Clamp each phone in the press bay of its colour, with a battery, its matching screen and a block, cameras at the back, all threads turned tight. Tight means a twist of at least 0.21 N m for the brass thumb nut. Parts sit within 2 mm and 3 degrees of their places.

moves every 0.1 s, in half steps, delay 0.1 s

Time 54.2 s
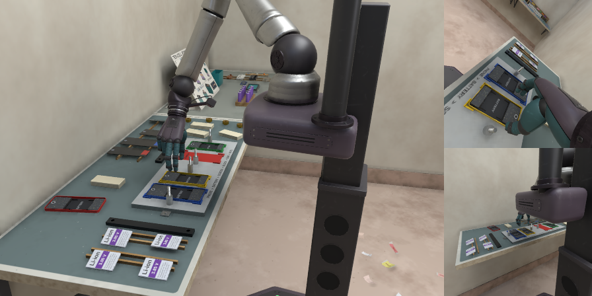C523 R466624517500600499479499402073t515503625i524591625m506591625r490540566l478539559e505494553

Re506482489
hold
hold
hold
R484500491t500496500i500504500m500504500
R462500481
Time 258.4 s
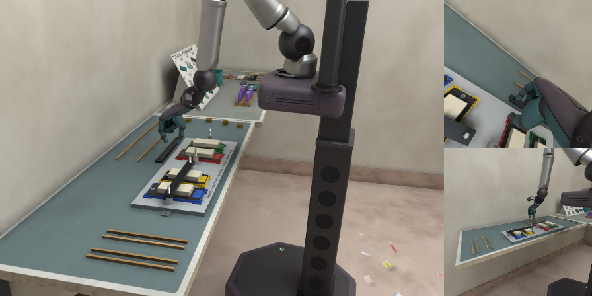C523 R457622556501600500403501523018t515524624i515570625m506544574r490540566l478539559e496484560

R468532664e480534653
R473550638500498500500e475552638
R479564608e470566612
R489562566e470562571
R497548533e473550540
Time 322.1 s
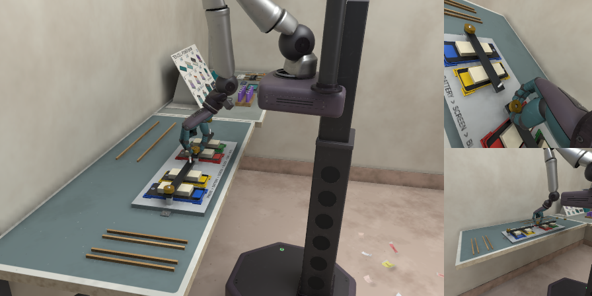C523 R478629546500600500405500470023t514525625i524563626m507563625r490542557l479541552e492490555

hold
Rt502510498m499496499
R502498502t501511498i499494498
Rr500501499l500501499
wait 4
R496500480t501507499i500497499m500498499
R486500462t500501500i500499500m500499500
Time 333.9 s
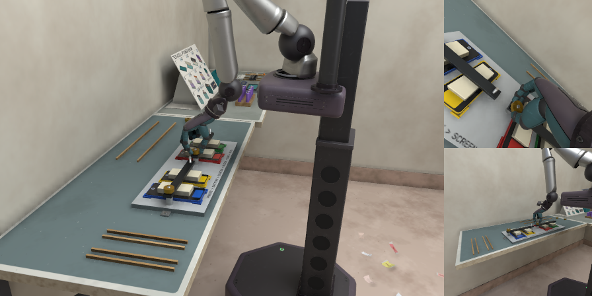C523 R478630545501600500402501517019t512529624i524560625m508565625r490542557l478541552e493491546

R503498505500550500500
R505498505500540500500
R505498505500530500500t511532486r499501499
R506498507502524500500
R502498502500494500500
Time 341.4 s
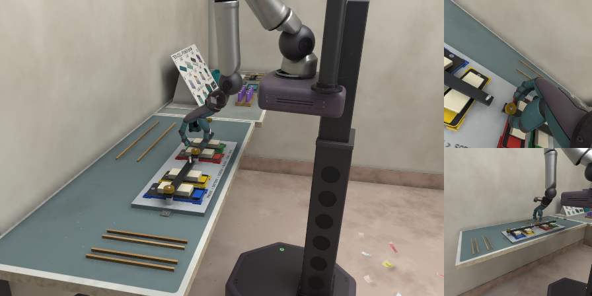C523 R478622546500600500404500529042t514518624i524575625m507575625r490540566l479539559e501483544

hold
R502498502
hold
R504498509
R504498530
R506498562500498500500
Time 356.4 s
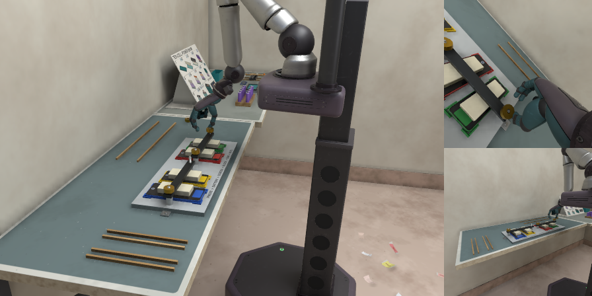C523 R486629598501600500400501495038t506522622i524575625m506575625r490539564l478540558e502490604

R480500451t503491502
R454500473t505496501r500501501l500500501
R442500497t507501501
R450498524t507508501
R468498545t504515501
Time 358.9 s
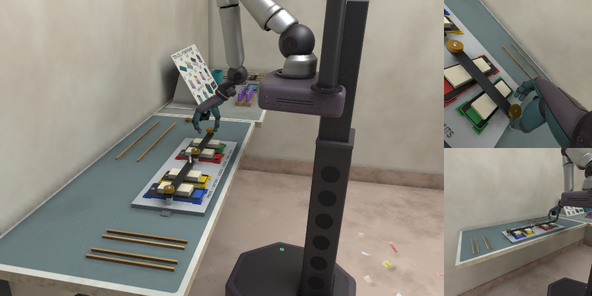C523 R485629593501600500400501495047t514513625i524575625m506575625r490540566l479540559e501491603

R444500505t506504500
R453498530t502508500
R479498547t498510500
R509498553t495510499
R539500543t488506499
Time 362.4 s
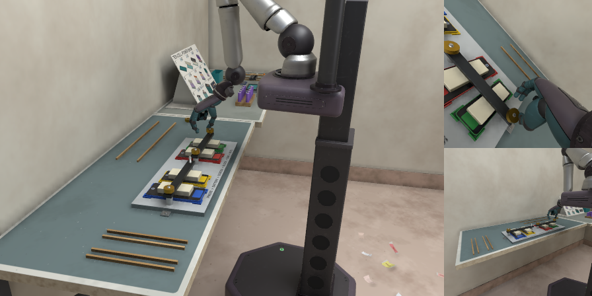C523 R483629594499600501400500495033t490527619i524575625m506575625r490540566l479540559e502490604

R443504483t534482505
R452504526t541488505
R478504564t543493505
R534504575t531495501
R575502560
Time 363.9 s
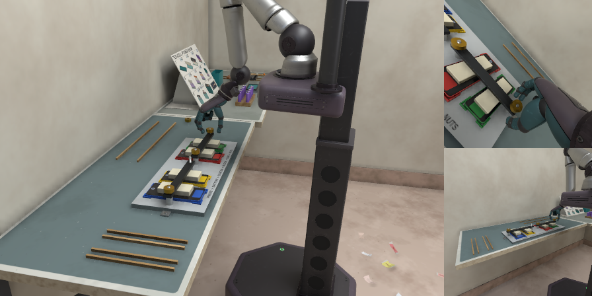C523 R489630596501600500400501495043t516517625i524575625m506575625r490540566l479540559e505491609

Rt499505500i500495500m500495500
Rt500505500
Rt500505500i500495500m500495500
Rt500505500i500495500m500495500
Rt500505500i500495500m500495500
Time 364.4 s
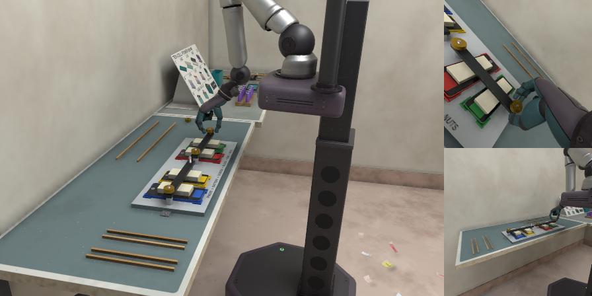C523 R489630596501600500400501495030t515524625i524568625m506568625r490540566l479540559e505491609

Rt500505500i500495500m500495500
Rt500506500i500495500m500495500
Rt500507498i499497499m500497499
Rt502520493i498491497m500491496r500500498l500500498
Rt503532487i498485495m499486493r500500497
R502498500500508500500t504534485i498483494m499484492l501500497
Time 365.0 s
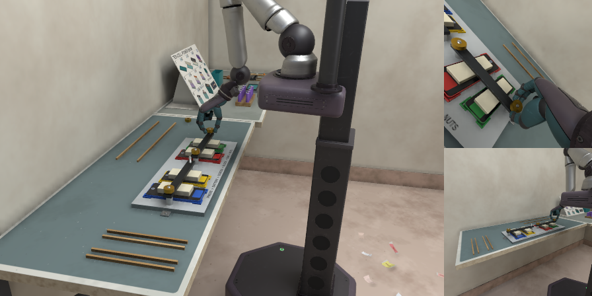C523 R489630596501600500400501495021t515528624i524564625m506564625r490540564l478540558e505491609

R502498500500524500500t504534486i497482494m499483493r500500497
R500498500500540500500r500500497l501501498
R500498500500550500500t504531488i497484495m501485494r500500497l500500498
R500498500500552500500t503524491i498488496m501489495r500500497l500500498
R502498500502554500500t503527491i498487496m501488495l500500498
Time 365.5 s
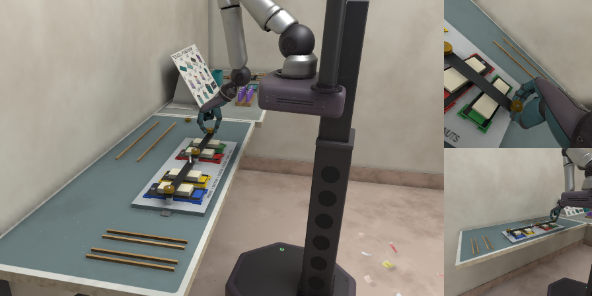C523 R489630596501600500402501519021t515528624i524564625m506563625r491540560l479540554e501492606

R502498500502554500500t504530489i498485495m500487494r500501497l500501498
R502498500502554502500t504533486i497484494m500485493l500501498
R502498500500554502500t505535485i497483493m499484492r499501498l500501498
R502498500500554500500r499501499
R502498500500554500500t506535485l500501499
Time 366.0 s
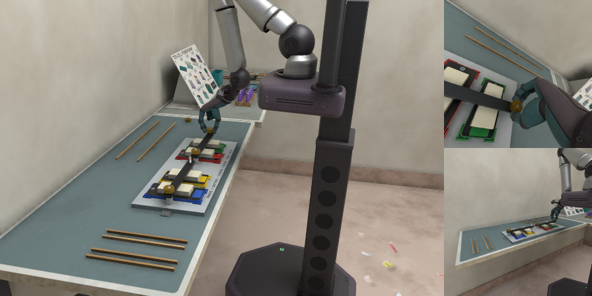C523 R489630596500600500415500552020t514528624i524563625m506563625r490541556l478541551e496494598

R500498502500554500500
R500498502500554500500r500502499
R500498502500554500500
R500498502502554500500
R502498502502554500500
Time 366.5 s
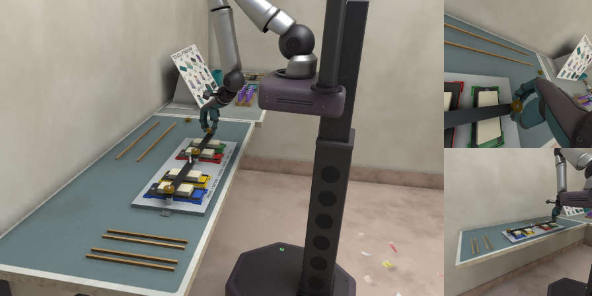C523 R489630596500600500439500579020t514528624i524563625m506563625r490543556l478542551e493493591

R502498502502554500500
R502498502500554500500
R500498502500554500500
R500498502500554500500t505532488i497485495m500486494
R502498502500554500500t504527490i497488496m500489495
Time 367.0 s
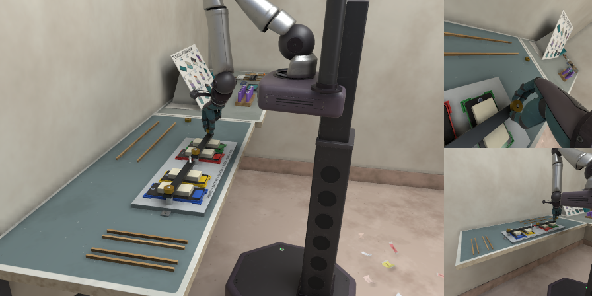C523 R489630596501600500472500596020t515528624i524563625m506563625r490543556l478542551e492492585

R502498502500554502500t505530488i497486495m500487494
R502498502500554502500t505533486i497484494m500485493
R502498502500554500500t505535485i497483493
R500498502500546500500
hold
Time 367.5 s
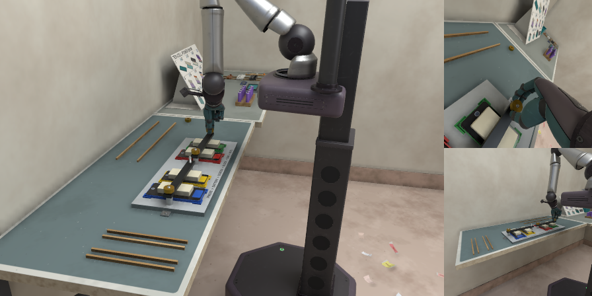C523 R489630596500600500507500600020t515529624i524564625m506564625r490543556l478542551e492492584

Rm499484493
R502498502500506500500
hold
Rt505531487i497484494m501486493
Rt504524491i498488496m501489495
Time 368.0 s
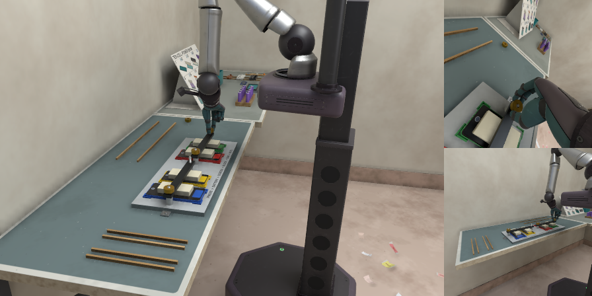C523 R489630596500600500514500599020t515529624i524563625m505563625r490543556l478542551e492492585

R502498502500508500500
R502498502500524500500
R500498502500540500500
R500498502500548500500t503527491i497487496m500488495
R502498502500552500500
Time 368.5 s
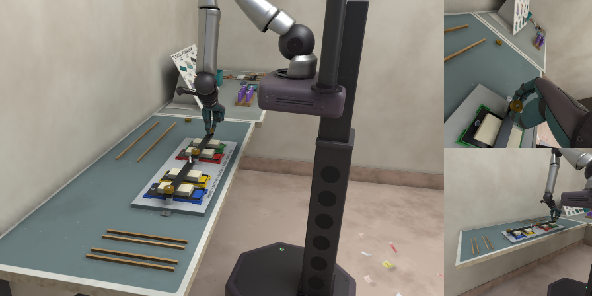C523 R489630596500600500530500595020t515528624i524564625m505563625r490543556l478542551e492493587

R502498502500554500500t504530489i497485495m500487494
R502498502500554500500t505533486i498483494m500485493
R502498502500554500500t505535485i498482493m500484492
R503498504500554500500
R503498504500554500500
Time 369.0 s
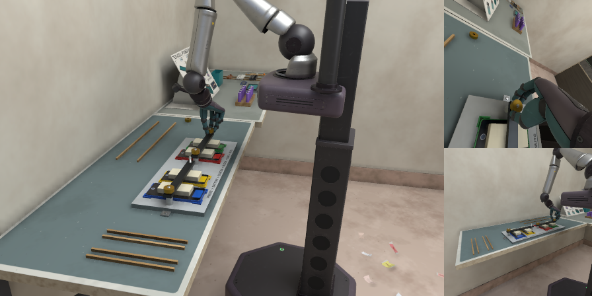C523 R489630596500600500562500579020t515529624i525563625m505563625r490543556l478542551e492495592

R503498504500554500500
R503498504500554500500
R503498504500554500500
R503498504500554500500
R504498501500554500500
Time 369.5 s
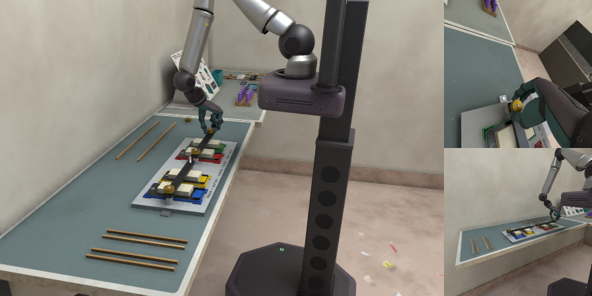C523 R489630596500600500586500551020t515529624i525563625m505563625r490543556l478542551e493497598

R504498501500554500500
R504498501500556500500
R505498503500556500500
R505498503500554500500
R504498501500554500500
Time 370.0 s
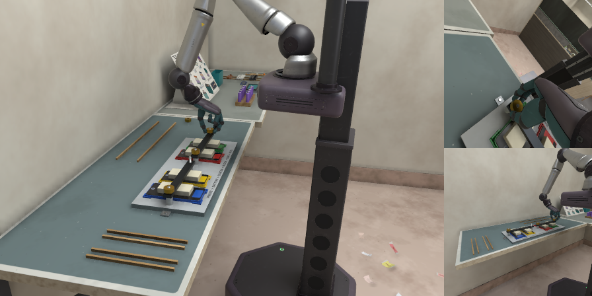C523 R489630596500600500599500517020t515529624i525563625m505563625r490543556l478542551e496499604

R504498501500554500500e525516554
R504498501500554500500e535522571
R504498501500554500500e544530585
R504498501500554500500t505531487i496484494m500486493e550534588
R504498501500554500500t506534485i496483493m500484492e556536587
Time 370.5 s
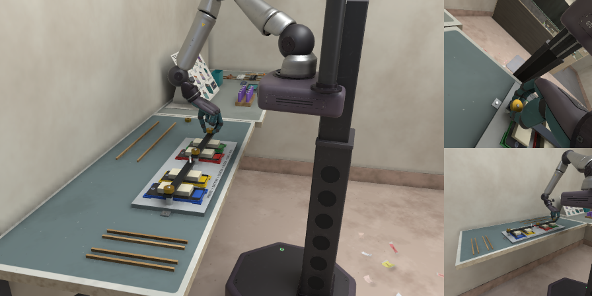C523 R489630596500600500598500480020t515529624i525563625m505563625r490543556l478542551e502503617

R504498501500554500500e556532576
R504496501500554500500m500485493e557532570
R504496501500554500500e563534571
R504496501500546500500e557532560
R504498501500530500500
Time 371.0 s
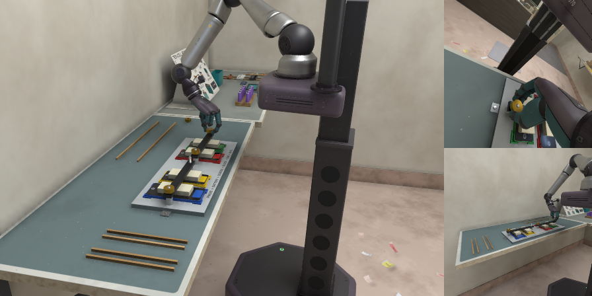C523 R489630596500600500585500447020t516529624i524563625m505563625r490543556l478542551e513509631

hold
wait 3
R502498500
Rt504534486m501484493
hold
hold
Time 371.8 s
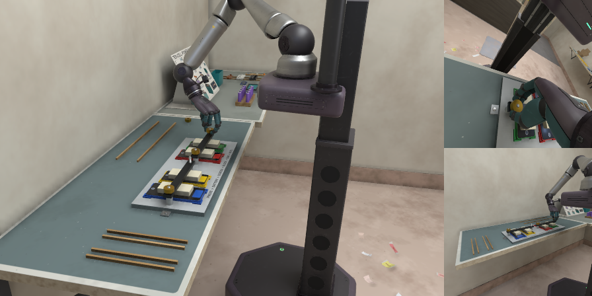C523 R489630596501600500581500442020t516529624i524563625m506564625r490543556l478542551e515511634

Rt503529489i497484495m500486494
Rt501513497i499493498m500494498
Rt500499500i500501500m500501500
Rt500498500i500503500m500503500
R502500502t500496500i500504500m500504500
Rt500492500i500508500m500508500r500498504l500498503
Rt500494500i500506500m500508500l500499503
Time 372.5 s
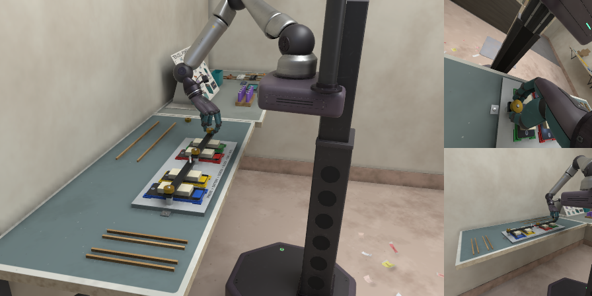C523 R489630596501600500581500442028t515525625i524568625m506568626r490543556l478542551e515511633

Rt500497500i500503500m501504500r500498507l501498506
R502500498500498500500t500501500m501500500l500499503
R502498500500474500500r500500504l500500503
R502498500500442500500r500500502l500500502
R502496500500414500500r500500502
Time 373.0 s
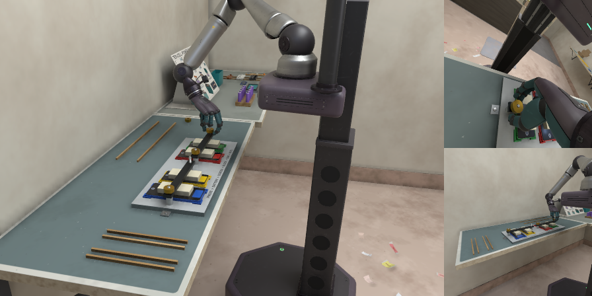C523 R490630596501600500585500447037t515521625i524572625m507573626r490541564l478540557e513511632

R502498500500400500500
R500498500500394500500r500500501l501500501
R500498500500392500500
R500498500500392500500
R500498500502392500500l500499501
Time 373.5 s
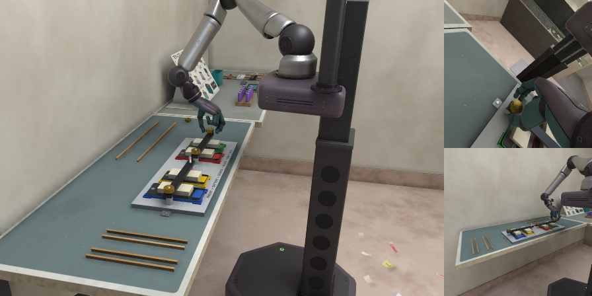C523 R489630596500600500599500512036t515521625i524572625m507573626r490541566l479540559e504509623

R500498500502392500500
R500498500500392500500
R500498498500392500500
R500498500500392500500
R502498498500392500500
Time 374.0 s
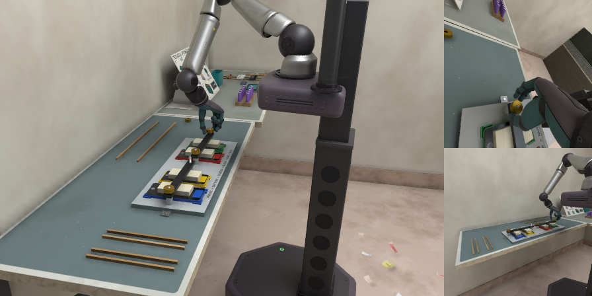C523 R489630596500600500566500576036t515521625i524572625m507573626r490541566l479539560e498505614

R502500498500392500500e492478469
R502498498500392500500
R502498498500394500500
R501498496500418500500
R502498498500450500500
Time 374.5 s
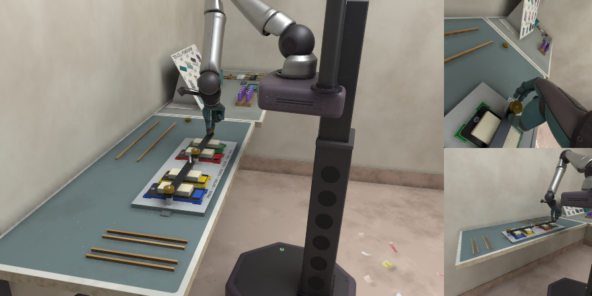C523 R489630596501600500499500600036t515521625i524572625m507573626r490541566l479539560e497500609

hold
hold
hold
hold
Rt500504500i500496500m500496500
R502500500t500506500i500495500m500494500
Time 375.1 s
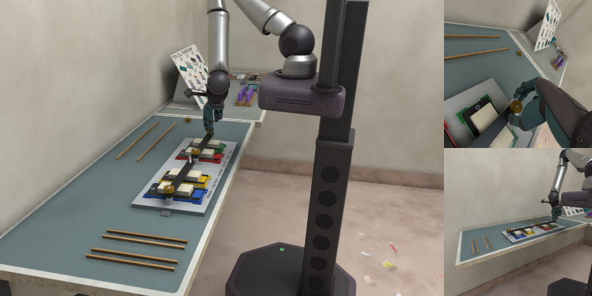C523 R489630596501600500483500599036t515521625i524572625m507573626r490541566l479539560e498500608

Ri499495500
Rt500505500i499495500m500494500
Rt500499500i500495500m500494500
Rt500499500i500495500m500499500
Rt501512497i500496499m499495498l500500499
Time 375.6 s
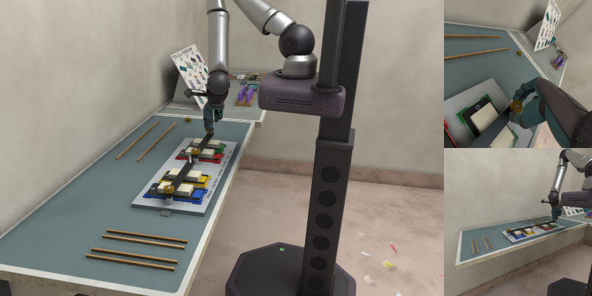C523 R489630596501600500484500599025t515525625i524564626m507565626r490541566l479539560e497500608

Rt502526492i498491497m499489495r500500497l501501498
Rt503531489i498488496m499486494l501501497
R502498502500512500500t503526491i498489496m500488495r500500497
R502498502500528500500t503524492r500500497l501500498e499508506
R502498502500544500500r500500497l500500498
R502498502500552500500t503525491r500500497l500500498
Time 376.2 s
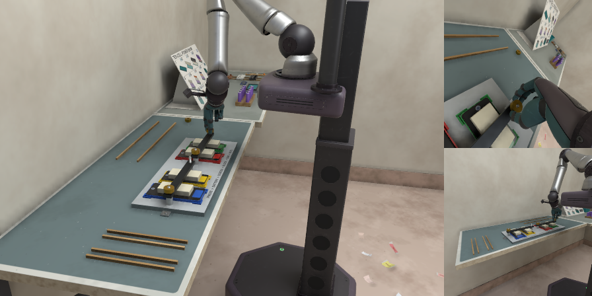C523 R489630596501600500491500600021t515528624i524564625m506565625r490541561l479540556e497501609

R502498502500554500500t503527490i498489496m499487494r500500497l500500498
R502498502500554500500t503530488i498487495m499486493l500501498
R502498502500554502500t504533487i498485495m500484493r500501498l500501498
R503498504500554500500t504534486m500484493r500501498l500501498
R503498504500554500500i497485495
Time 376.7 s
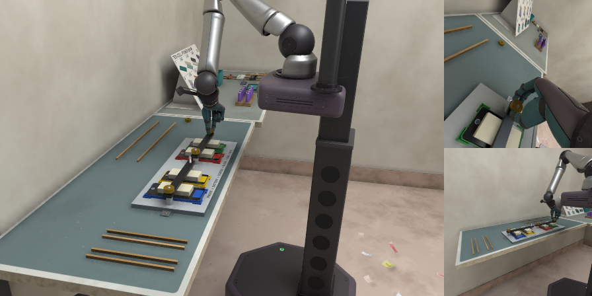C523 R489630596500600500527500596020t515528624i524563625m506564625r490541558l479541553e497502610

R503498504500554500500t504534485r499501499l500501499e506516519
R503498504502554500500
R504498501502554500500
R505498503500554500500i497485494r500501499
R505498503500554500500
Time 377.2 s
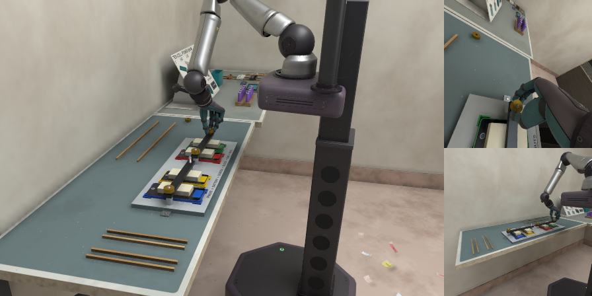C523 R489630596501600500560499580020t515529624i524563625m506564625r490542556l478542551e498505614

R505498503500554500500
R505498503500554500500
R504498501500554500500
R504498501500554500500
R504498501500554500500
